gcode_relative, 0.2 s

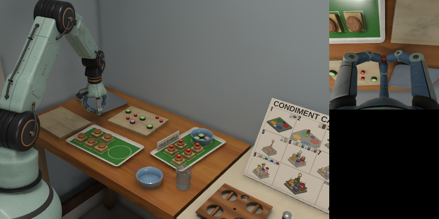R 459 166 862, 1 0 -100, 51 86 0, 10, tips 0 -14 132, 12 7 133, -9 5 132. Base. Camera -535 -900 1663, 72 51 -48, 59 -81 3

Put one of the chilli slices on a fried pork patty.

G91 G1 X-42.7 Y-13.0 Z10.8 A0.0 B0.0 C0.0 S0.0
M100 (thumb) 0.0 1.6 -0.8
M100 (index) -1.6 -1.0 -1.7
M100 (middle) 2.2 -1.4 -1.7
